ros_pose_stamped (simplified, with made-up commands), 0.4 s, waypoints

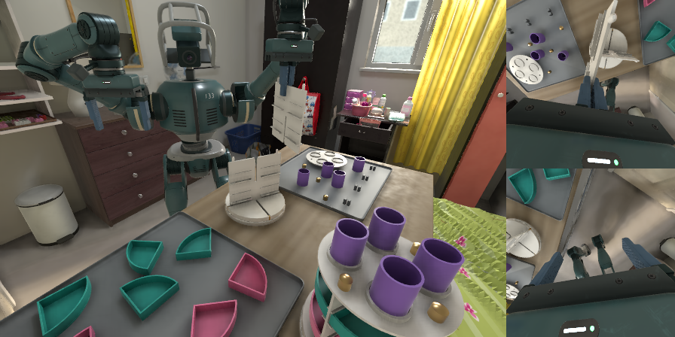R 429 -201 1068, -1 0 -100, -25 -97 0, 110. L 488 221 1148, 0 -1 -100, 4 -100 1, 3. Base. Camera 1073 -52 1240, -85 27 -46, 29 96 2
right_pose: {position: {x: 0.4292, y: -0.2009, z: 1.0675}, orientation: {x: 0.992, y: -0.125, z: -0.003, w: 0.000}}
right_gripper: {position: 0.1100}
left_pose: {position: {x: 0.4879, y: 0.2213, z: 1.1477}, orientation: {x: 1.000, y: 0.018, z: 0.000, w: 0.004}}
left_gripper: {position: 0.0034}
base: {forward: 0.0000, left: 0.0000, turn_left: 0.000}

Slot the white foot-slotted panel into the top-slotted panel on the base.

right_pose: {position: {x: 0.4293, y: -0.2004, z: 1.0681}, orientation: {x: 0.992, y: -0.125, z: -0.003, w: 0.000}}
left_pose: {position: {x: 0.4908, y: 0.1317, z: 1.1217}, orientation: {x: 0.997, y: 0.078, z: 0.001, w: 0.001}}
left_gripper: {position: 0.0000}
base: {forward: 0.0001, left: 0.0000, turn_left: 0.000}
